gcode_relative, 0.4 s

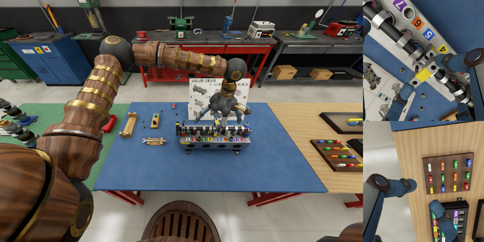R 501 -795 259, 0 0 -100, 74 -67 0, 39, tips 0 -29 179, 145 0 158, 0 29 178, -140 0 163. L 576 -105 204, 0 0 -100, -99 -17 0, 60, tips 0 40 178, 116 0 177, 0 -40 178, -116 0 177. Base. Head 10 48. Camera 114 10 697, 65 12 -75, 18 -98 0

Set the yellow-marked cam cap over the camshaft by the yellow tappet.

T1 G91 G1 X0.0 Y0.0 Z0.0 A0.0 B0.0 C0.0 S38.7
T2 G91 G1 X-0.7 Y-0.1 Z-3.8 A0.1 B-0.2 C-0.2 S44.8
